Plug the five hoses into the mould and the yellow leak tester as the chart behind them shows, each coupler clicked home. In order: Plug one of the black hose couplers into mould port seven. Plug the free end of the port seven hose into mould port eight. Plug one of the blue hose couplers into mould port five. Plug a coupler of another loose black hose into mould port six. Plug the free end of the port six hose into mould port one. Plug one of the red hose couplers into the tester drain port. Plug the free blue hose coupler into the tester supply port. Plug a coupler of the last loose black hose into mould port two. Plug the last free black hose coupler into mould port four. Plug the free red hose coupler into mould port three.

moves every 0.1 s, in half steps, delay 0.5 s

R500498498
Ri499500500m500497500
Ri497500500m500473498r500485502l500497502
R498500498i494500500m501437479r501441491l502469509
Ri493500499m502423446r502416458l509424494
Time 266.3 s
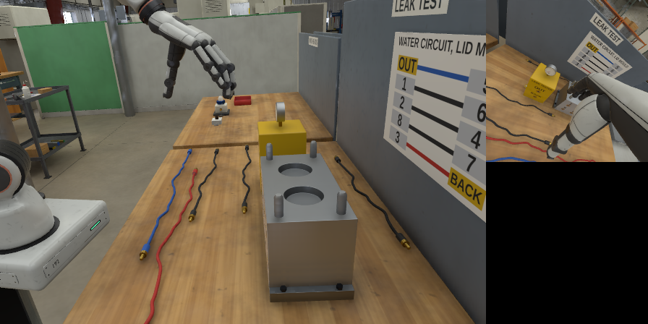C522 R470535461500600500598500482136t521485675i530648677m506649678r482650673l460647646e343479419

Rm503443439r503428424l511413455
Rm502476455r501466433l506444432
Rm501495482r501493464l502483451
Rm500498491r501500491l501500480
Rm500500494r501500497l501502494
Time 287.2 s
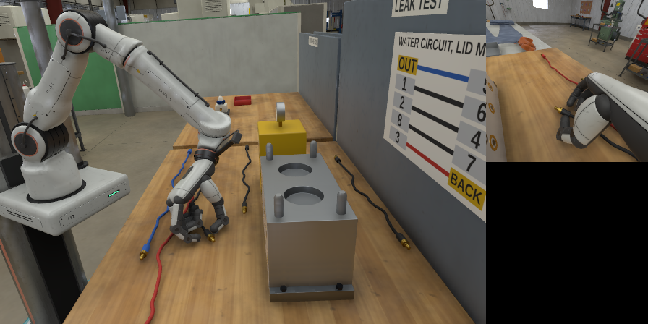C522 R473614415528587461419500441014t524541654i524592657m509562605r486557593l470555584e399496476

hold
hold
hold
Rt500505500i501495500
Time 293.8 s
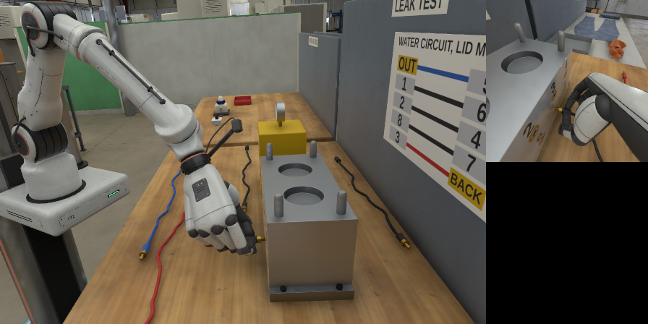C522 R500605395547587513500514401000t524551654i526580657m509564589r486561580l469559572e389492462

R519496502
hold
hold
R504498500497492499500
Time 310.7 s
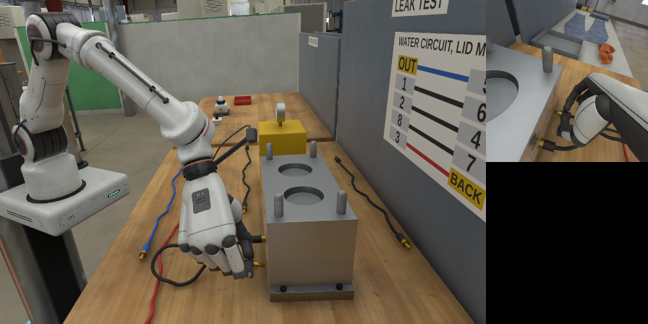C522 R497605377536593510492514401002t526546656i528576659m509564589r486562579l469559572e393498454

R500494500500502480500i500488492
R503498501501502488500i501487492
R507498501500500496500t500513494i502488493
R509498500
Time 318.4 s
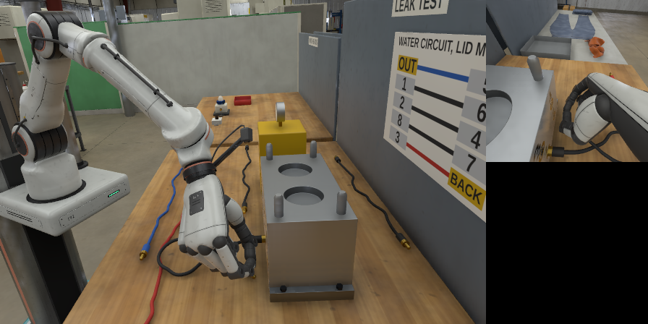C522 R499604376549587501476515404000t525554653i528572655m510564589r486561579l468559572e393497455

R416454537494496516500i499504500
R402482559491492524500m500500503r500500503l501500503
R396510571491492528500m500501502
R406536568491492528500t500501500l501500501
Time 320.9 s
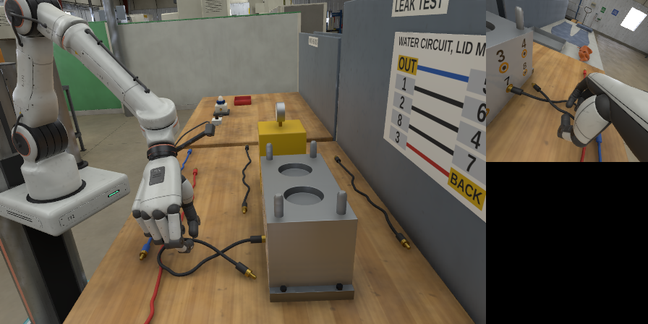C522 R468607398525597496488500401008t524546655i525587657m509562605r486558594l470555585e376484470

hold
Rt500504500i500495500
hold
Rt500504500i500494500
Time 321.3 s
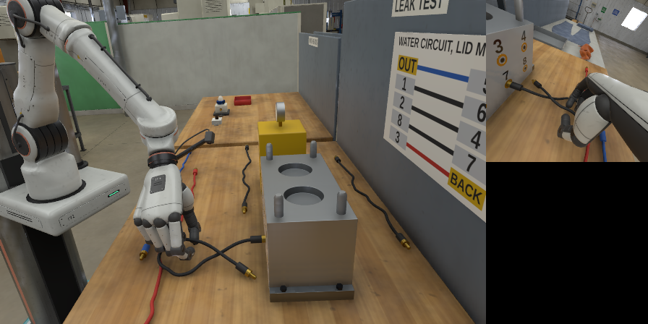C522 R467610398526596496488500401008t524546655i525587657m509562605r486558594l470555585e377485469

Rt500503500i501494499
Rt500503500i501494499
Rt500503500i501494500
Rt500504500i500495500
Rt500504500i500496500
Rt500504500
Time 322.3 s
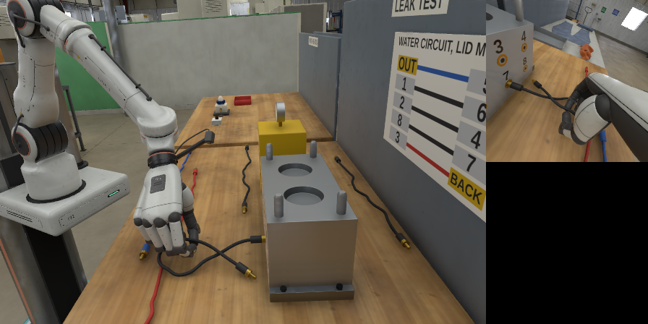C522 R467610398526596496488500401000t524554655i526576657m509562605r486558594l470555585e377485469

Rt500506499
Rt501505497i501495497m500500499l500500499
Rt502511494i502489493m500500496r500500496l500501497
Rt503517489i503482488m500500495l501500496
Rt503520488i504480487m500500495r500500496l501501496
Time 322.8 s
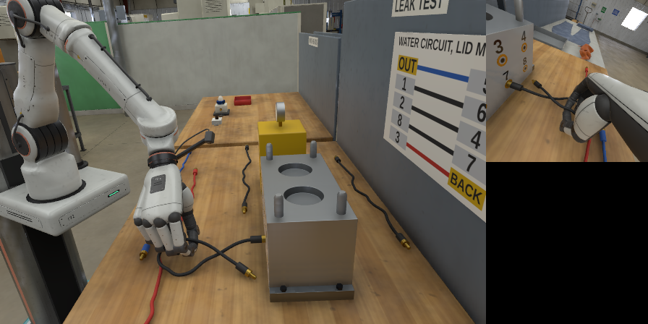C522 R467610398526596496488500401000t524558656i527575658m509562605r486558594l470555585e377485469

Rm500500496r500500496l501501496
Rm500500496r500500496
Rm500500496r500501496l501501497
Rm500500496r500501496l500501497
Rm500500496r500501496l500501497
Rm500500496r500501496l500501497
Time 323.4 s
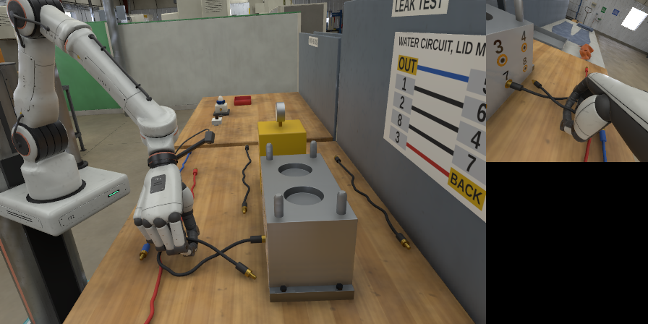C522 R467610398526596496488500401000t524559655i527574657m509562600r486558589l470556580e377485469

Rm500500496r499501496l500501497
Rm500501497r499501497
Rm500501497r499502498l500501498
Rm500501498
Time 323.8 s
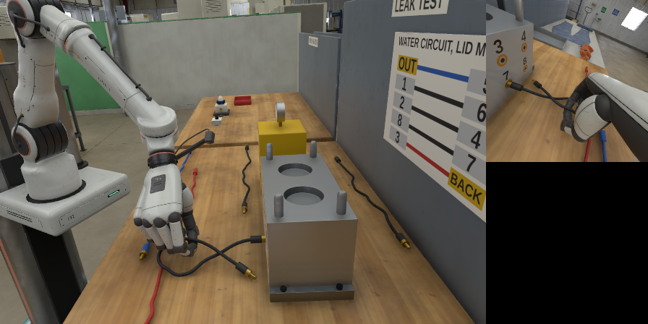C522 R467610398526596496488500401000t524559655i526574658m509562595r486558584l470558576e377485469

Rm500501499r500502499
hold
hold
hold
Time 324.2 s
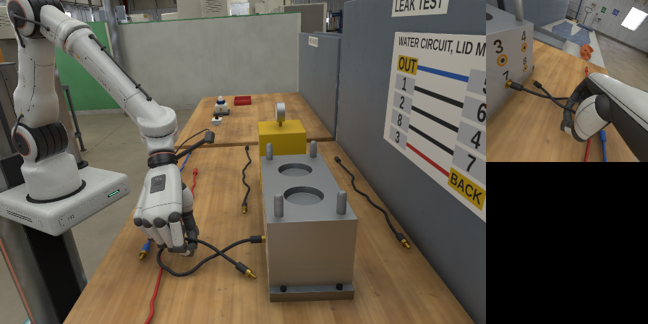C522 R467610398526596496488500401000t524559655i526574658m509563590r486559580l469559573e377485469

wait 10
Rt503514491i503486490m500500503r500499502l501499502
Rt502502496i501498495m500495506r500498506l502496504
Rt501492499i499508498m500498513r500497511l501497510
Rt500490500i498511500m500497512r500498507l501498510
Rm500500506
Ri499504501m500500503r500500503
Rm500501502l500500502
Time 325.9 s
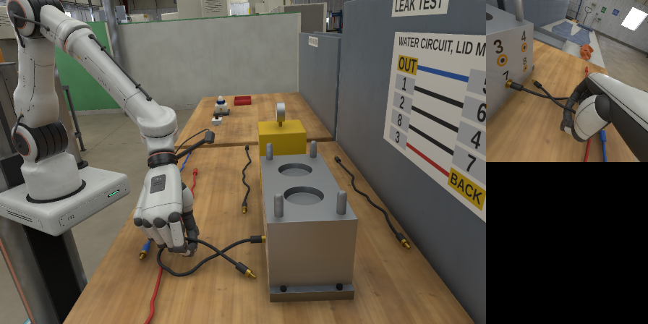C522 R467610398526596496488500401000t524559654i528574657m509563591r486560582l469558574e377485469

Rr500500503
R498496501m500501502r500500503
R498494501r500499502
R499486498
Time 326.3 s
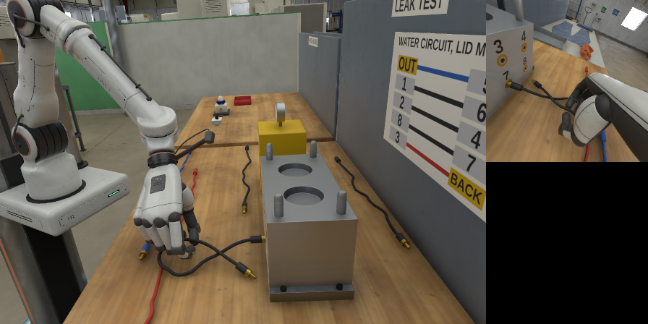C522 R467610398526596496488500401002t524549654i526585656m509560602r486558589l470556583e377485469

R499480498
R498484501
hold
hold
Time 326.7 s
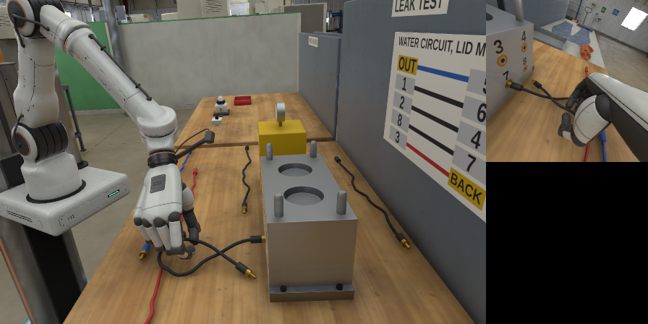C522 R467609398526596496488500401003t524549654i525585657m509561604r486558593l469556585e377485469

hold
Rt500501500i500498500
Rt500505500i501495500
hold
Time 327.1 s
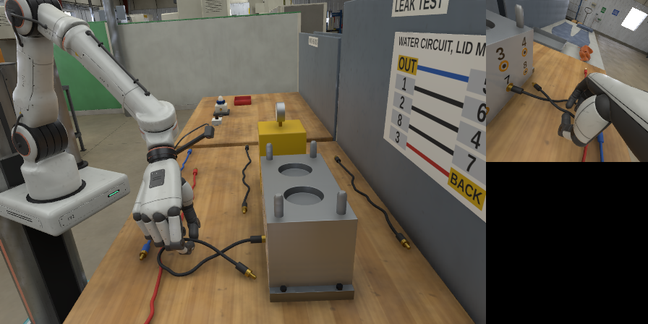C522 R468606398526596496488500401003t524549654i525585657m509561605r486557594l469556585e375484470

Ri501495500
Rt500503500i500495500
Rt500503500i500495500
Rt500504500i500494500
Rt500500499i500497499
Rt501507496i502493496m499500499r500500499l501500499
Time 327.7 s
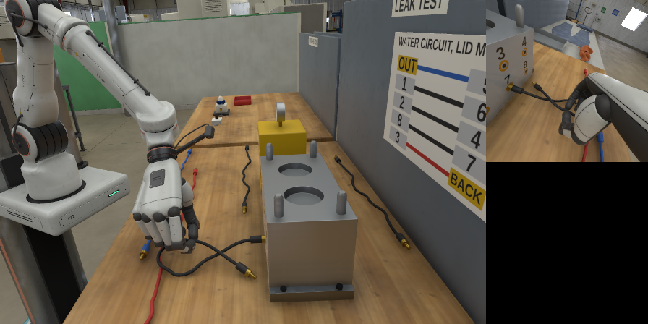C522 R468607398526596496488500401000t524553654i526580657m509561605r486557594l469556585e376484470

Rt502515492i503486491m500500496r500500496l501500496
Rt503521489i504480488m500500495
Ri503482489m500500495r500500496l501501496
Rm500500495r500500496l501501496
Rm500500496r500500496
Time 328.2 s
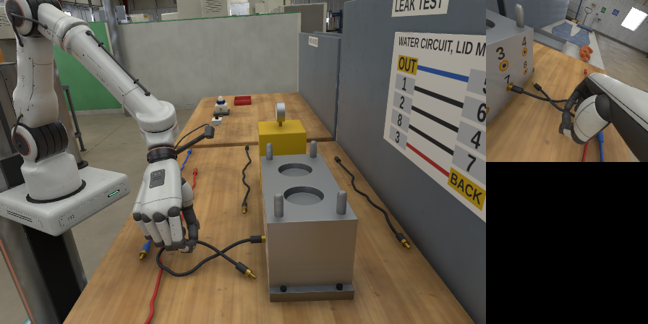C522 R468607398526596496488500401000t524552656i526578658m509561605r486557594l469556585e376484470

Rm500500496r500501496l500501497
R497496499m500500496r500501496l500501497
R491482500m500500496r500501496l500501497
R483464501m500500496r499501496l500501497
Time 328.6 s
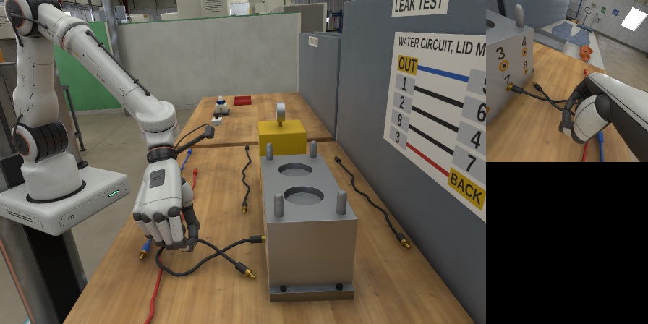C522 R468607398526596496488500401000t526556654i527575656m509561599r486557589l470556580e376484470

R475452503500496500500m500501497l500501497
R474452506500490500500r499502498
R474454506500486500500m500502498
R474454506501484502500r500502499
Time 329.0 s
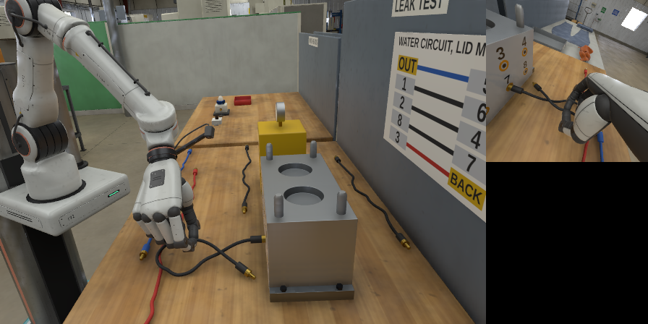C522 R467606398526596496488500401000t526556654i528575656m509562595r486557585l470558577e375484470

R479460512501472502500r500502499
R485472520502456499500
R488478521502452499500
R491482518500462500500
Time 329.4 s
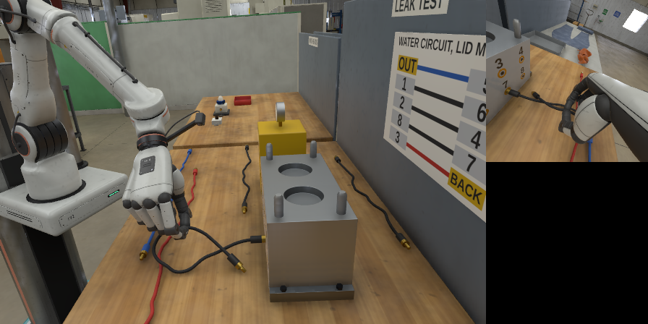C522 R463597399526596498493499400000t526556654i528575656m509563590r486559580l469559573e364480475

R493484514500466500500
R496488515502468499500
R500494518502470499500
R504502522500470500500
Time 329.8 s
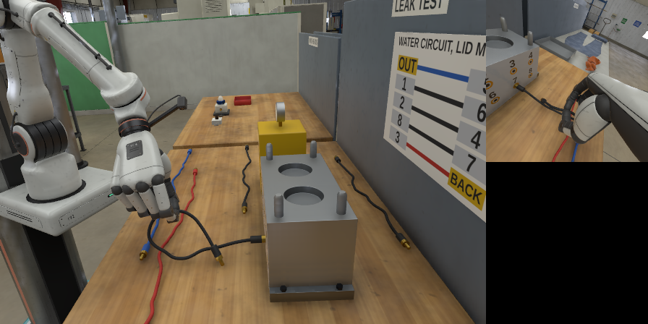C522 R459590402525597503514500401000t526556654i528575656m509564589r486561580l469559573e356478478

R506504522500470500500
R506504522502470499500
R507504523502472499500
R507506525502472499500
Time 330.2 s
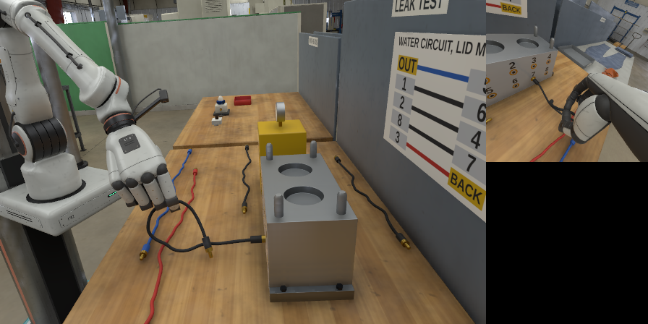C522 R458586407523597511543500410000t526556654i528575656m509564589r486561580l469559573e350478481

R508506527502468499500
R509506529502464499500
R511506532502460499500
R514514540502464499500
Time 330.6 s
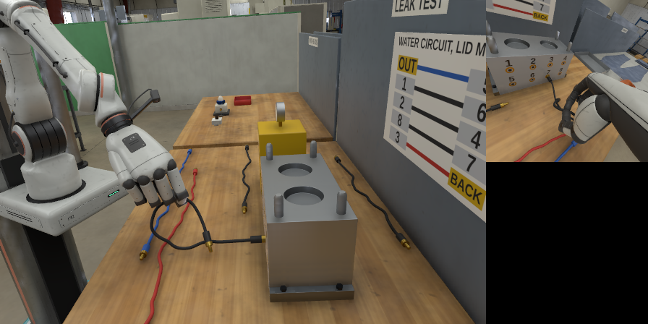C522 R459587412520597516562500422000t526556654i528575656m509564589r486561580l469559573e350478481

R519524546502466499500
R522530552502468499500
R519530551502470499500
R519530549502470499500
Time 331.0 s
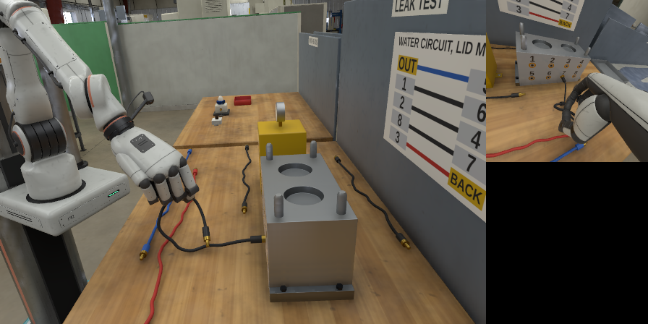C522 R461588417516597520578500437000t526556654i528575656m509564589r486561580l469559573e352478479

R518532547502472499500
R514538533502480499500
R508542516502488499500
R505544506502492499500
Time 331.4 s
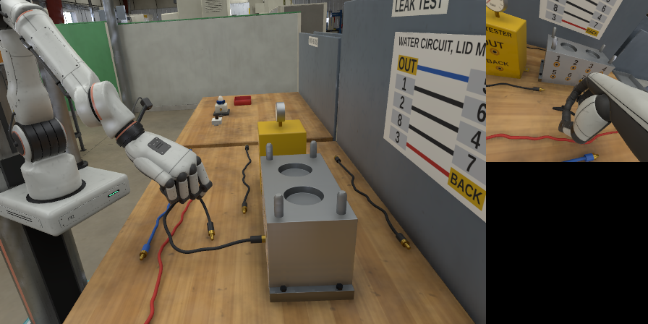C522 R465593427510597523592500460000t526556654i528575656m509564589r486561580l469559573e357479476

R504544503502494499500
R499548489
R493546477
R493528481
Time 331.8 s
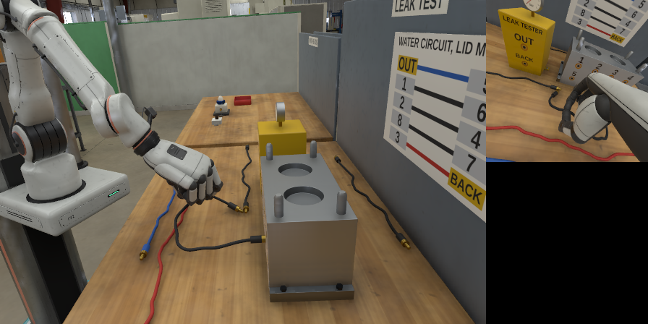C522 R468602436505597524598500479000t526556654i528575656m509564589r486561580l469559573e365481471

R497508493
hold
hold
R494494483500502500500
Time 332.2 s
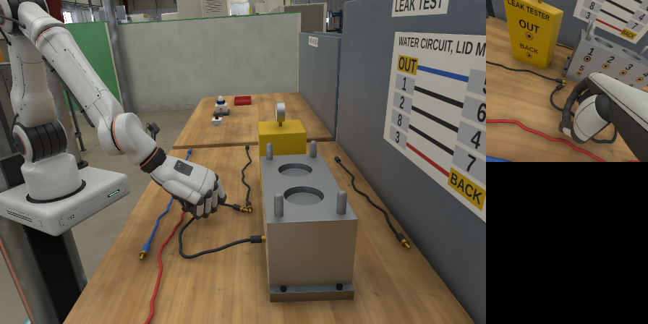C522 R469612435504597525599500483000t526556654i528575656m509564589r486561580l469559573e371484465

R489488463500506500500
R484486452500508500500
R486488456500506500500
R486492456500506500500
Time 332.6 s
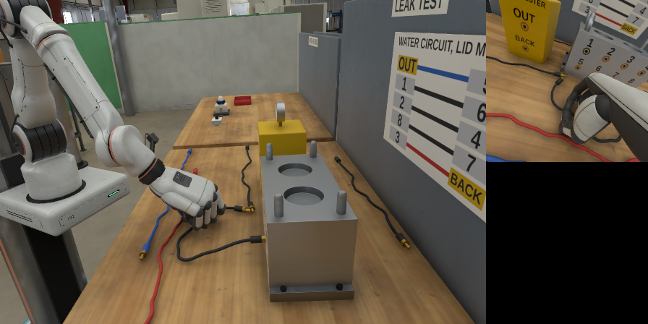C522 R469615433505597525598500483000t526556654i528575656m509564589r486561580l469559573e372484464

R488496455500508500500
R488498455498510501500
R488500455498510501500
R489508452500508500500
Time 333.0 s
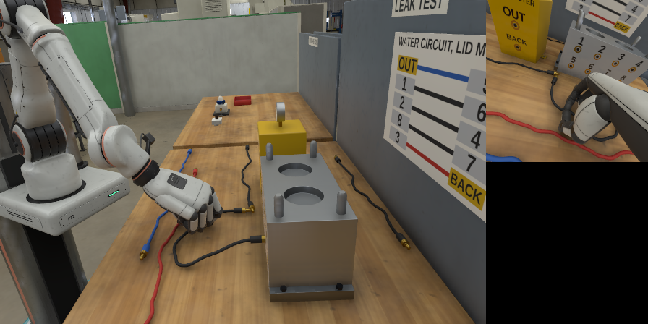C522 R467613425506597525598500478000t526556654i528575656m509564589r486561580l469559573e371484462

R490516450500508500500
R494512468
hold
Rt501516492i502485491
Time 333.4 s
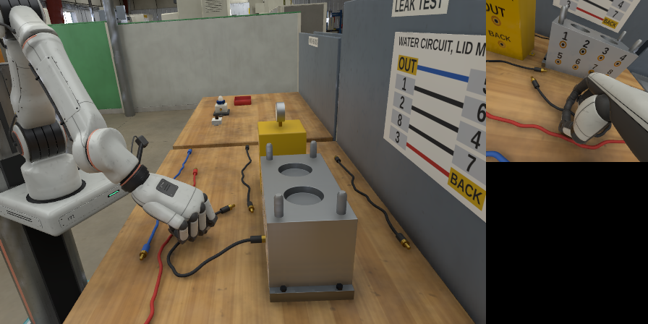C522 R464612415507597525596500472000t526556654i528575656m509564589r486561580l469559573e371485459

Rt500512495i501489494m500501499r499501498l500501499
Rt500510495i501490495r499501499
hold
Rt500508496i501492496
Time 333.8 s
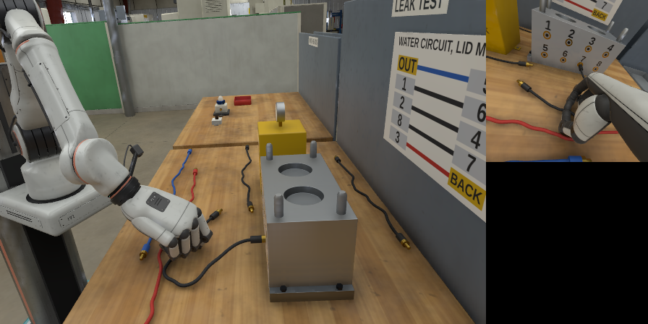C522 R463615407508596525595500468000t526556654i528575656m509564589r486561580l469559573e372487455

Rm500499501
Rt500503498i501498498m500498504r500499502l501498503
R498496501t499493500i499508499m500495508r500497509l502495505
Rt499486502i498515500m500500510r500498509l501498508
